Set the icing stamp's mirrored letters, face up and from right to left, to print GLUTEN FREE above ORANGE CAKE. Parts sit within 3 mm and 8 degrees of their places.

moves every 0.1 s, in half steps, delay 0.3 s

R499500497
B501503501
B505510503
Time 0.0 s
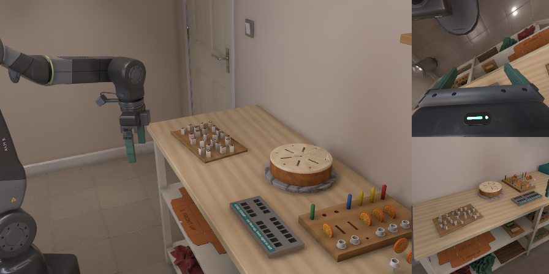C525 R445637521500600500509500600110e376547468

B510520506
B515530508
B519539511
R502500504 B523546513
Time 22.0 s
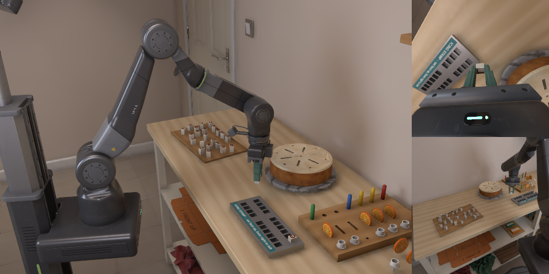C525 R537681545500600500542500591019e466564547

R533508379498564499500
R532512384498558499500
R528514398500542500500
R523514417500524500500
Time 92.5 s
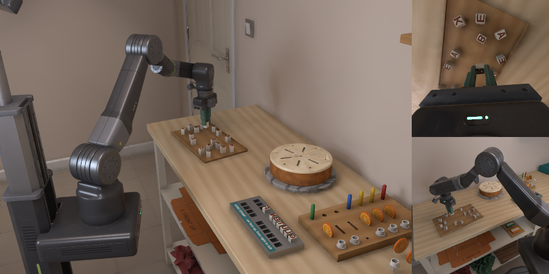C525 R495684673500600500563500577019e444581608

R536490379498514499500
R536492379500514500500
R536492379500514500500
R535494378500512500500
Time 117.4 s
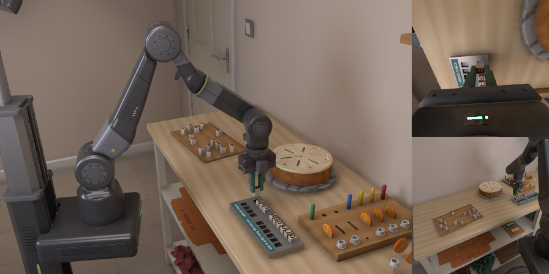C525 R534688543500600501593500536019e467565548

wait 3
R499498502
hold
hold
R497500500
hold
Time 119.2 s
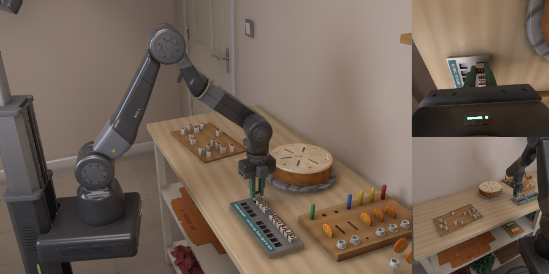C525 R533692543500600501593500536019e470566548

R498510499
R497510500
R497510500
hold
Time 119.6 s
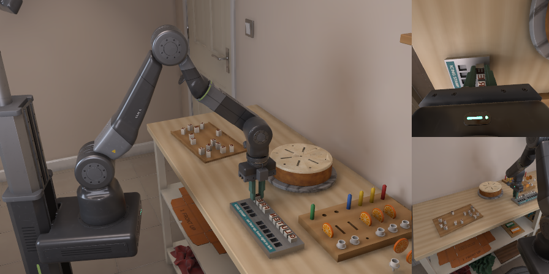C525 R534694543500600501593500536019e471568548

hold
R498500499500500500510
R498500499500500500506
hold
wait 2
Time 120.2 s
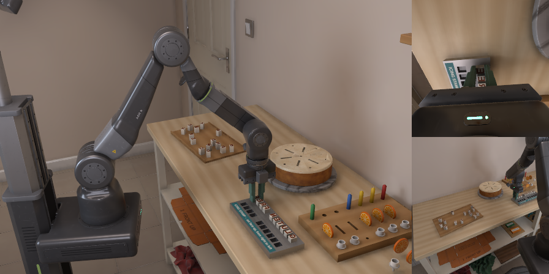C525 R533696543500600500593500536019e472568549

R499484502
R496464505
R487456525500494500500
R473462553500484500500
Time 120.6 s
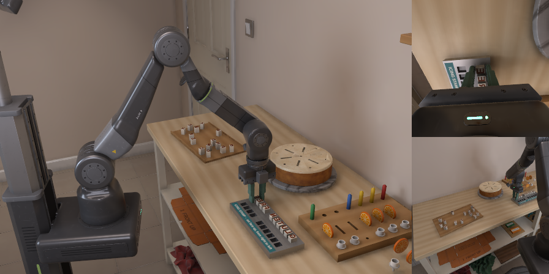C525 R533696543500600500593500536025e471568548

R461470584500466500500
R450476607500450500500
R445482618500442500500
R444488620500442500500
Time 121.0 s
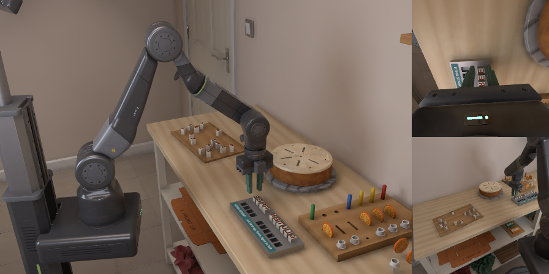C525 R530688550500600500590500544025e463563553

R445494618500442500500
R443496617502440501500
R443498617502440501500
R444502620503440500500
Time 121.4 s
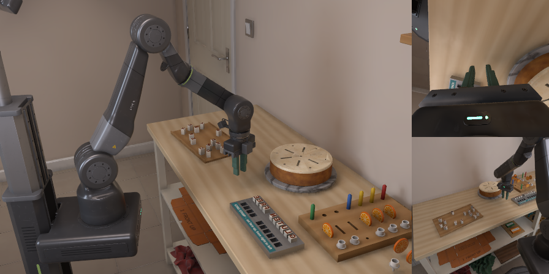C525 R519684576500600500564500577025e454560563

R444504620503440500500
R445506618500442500500
R447510610500446500500
R453514599502454501500
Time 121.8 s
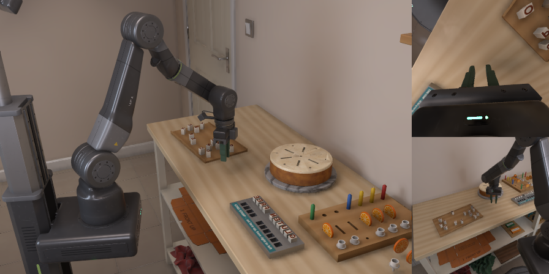C525 R507685601500600500525500597025e448561574

R465514575502468501500
R476516550502484501500
R487512525
hold
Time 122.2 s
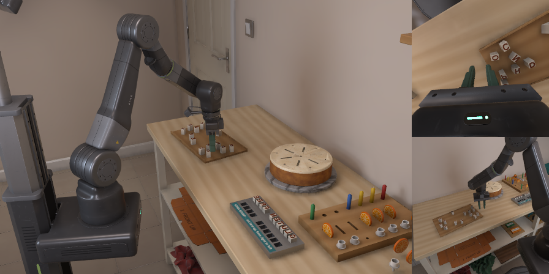C525 R497687624500600499488501599025e444564585

R498500499501500498500
hold
hold
hold
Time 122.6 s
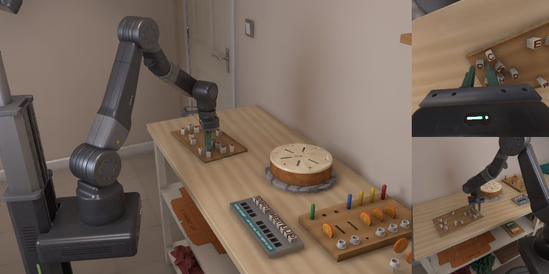C525 R495689629500600500484500599025e444565587

hold
hold
R500498497
hold
R500498497
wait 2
R500512497500498500500
R500526497
R500530500500498500500
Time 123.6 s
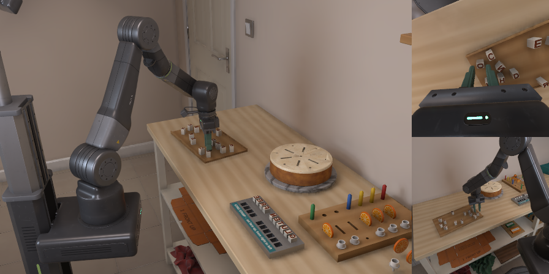C525 R495689629500600500483500599025e444565587

R500522500500498500488
R498512499
hold
R498500499
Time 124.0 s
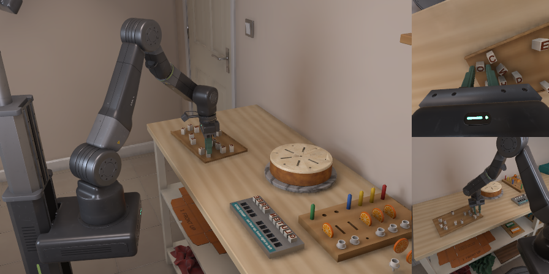C525 R495695629500600500482500598025e446568590

hold
hold
hold
R500500497500500500493
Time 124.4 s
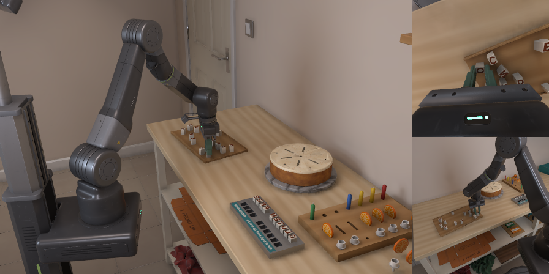C525 R495695629500600500482500598019e446568590

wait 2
R498476499
R498454496
R503448484
R509456468500504500500
R520468436500512500500
R532476406500520500500
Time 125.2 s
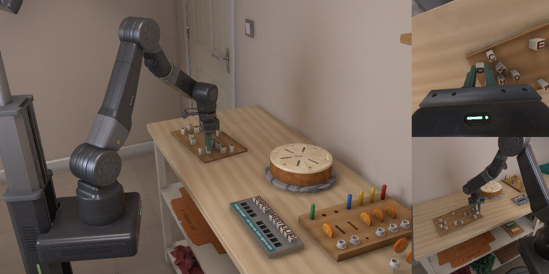C525 R495688628500600500482500598019e444565586

R538482386500528500500
R539486379500534500500
R540488377500536500500
R540492377500538500500
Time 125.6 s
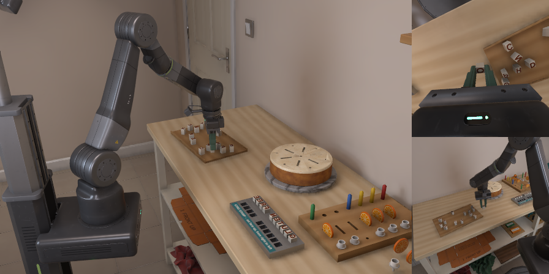C525 R501683610500600500495500600019e445560575

R540494377498538499500
R540494377498538499500
R542494376498538499500
R540498374498538499500
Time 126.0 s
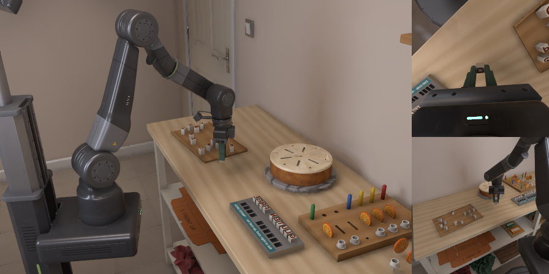C525 R510681584500600501523499597019e448557563

R540500377497538500500
R540500377499536502500
R543500377500536500500
R542502376498538499500
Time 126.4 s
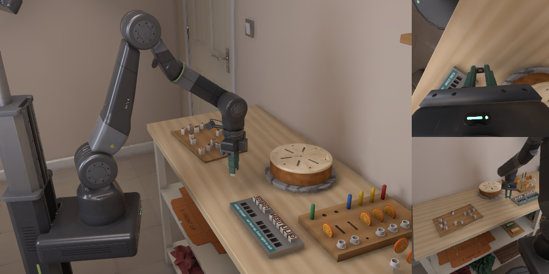C525 R519681558500600501549500587019e452557553

R540504377498538499500
R540504377498538499500
R540506377498538499500
R540508377497538500500
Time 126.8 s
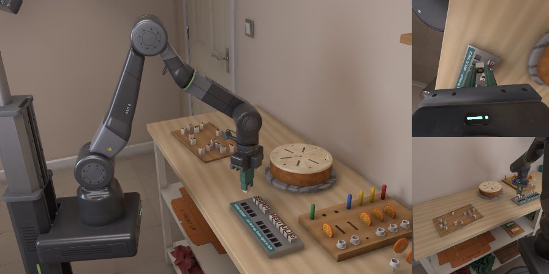C525 R527681532500600501571499570019e460560542

R541510380499536502500
R538512386500534500500
R532514399498526499500
R525516417498516499500
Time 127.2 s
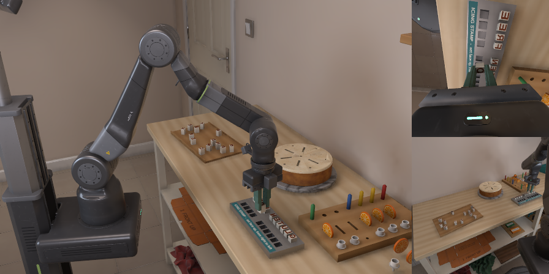C525 R536683506499600501588500548019e469566530

R518518447
R509518474498502499500
R502512491
hold
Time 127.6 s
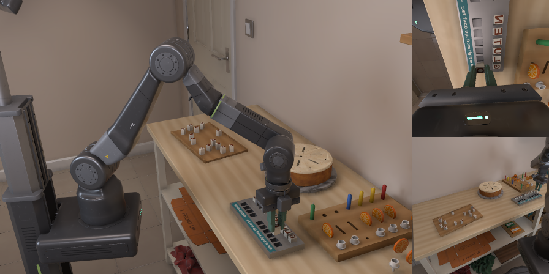C525 R542687488500600501593500536019e476572521

hold
hold
hold
hold
R498498506
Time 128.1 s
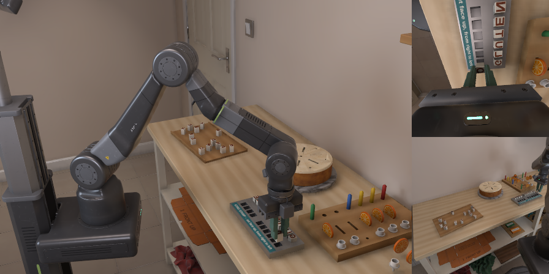C525 R543688486500600500593500536019e477573520

hold
hold
hold
R497500500
R497504500
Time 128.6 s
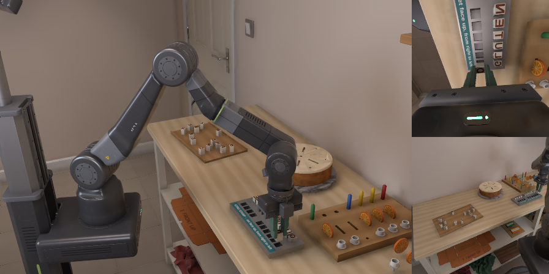C525 R543688487500600500593500536019e477573520

R497508500
R499510502
R499510502
R499510502
R499510502
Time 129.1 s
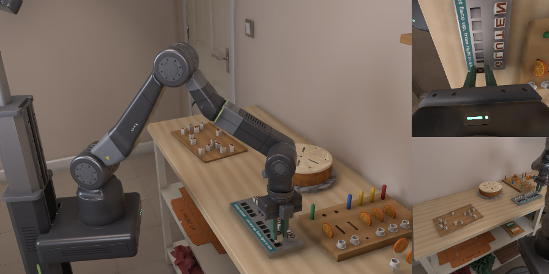C525 R542690487500600500593500536019e478574520

R499510502
R497510500
R497510500
R497510500
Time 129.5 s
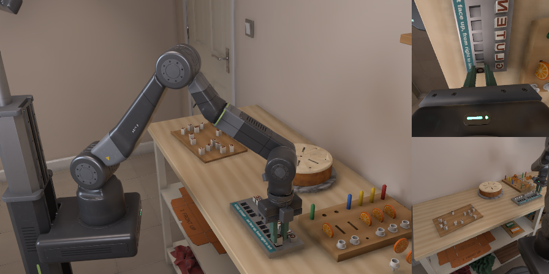C525 R543693487500600500593500536019e479575520

R497510503
R499510502
hold
hold
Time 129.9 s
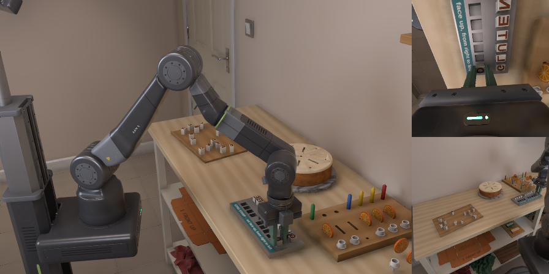C525 R542695487500600500593500536019e480576520

R499500502500500500510
R499500502500500500508
hold
hold
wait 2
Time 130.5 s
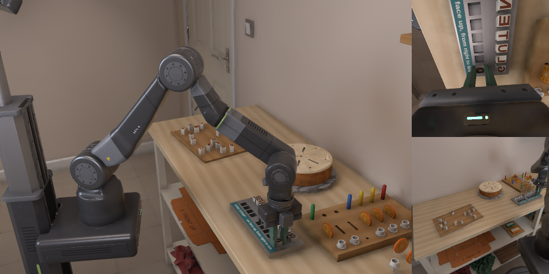C525 R542696487500600500593500536024e481577519

R497494500
R497478503
R495462509
R490460536500494500500
R486470569500486500500
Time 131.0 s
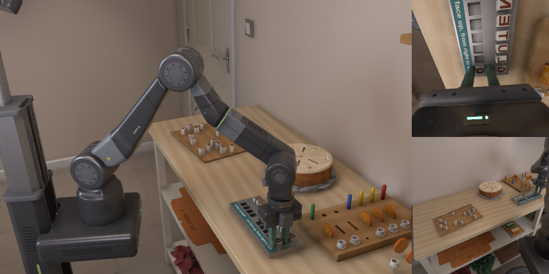C525 R542696487500600500593500536027e480576520

R480478601500468500500
R475482620500448500500
R472486630500434500500
R473488632500426500500
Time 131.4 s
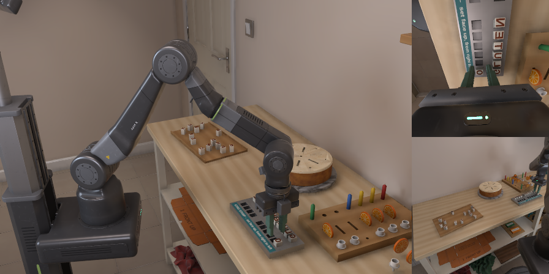C525 R541689497500600500590500543027e474570527

R473490632500424500500
R473492629500424500500
R473494629502426501500
R473494629502426501500
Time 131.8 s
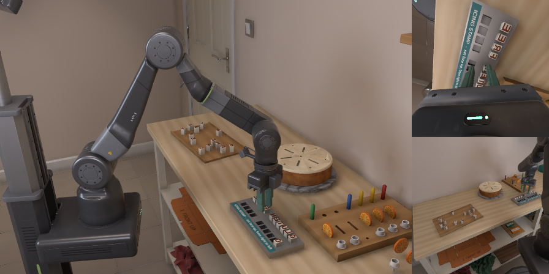C525 R536686524500600500559500581027e467564541

R474494630503426500500
R474496630503424500500
R473496629500424500500
R473498629500426500500
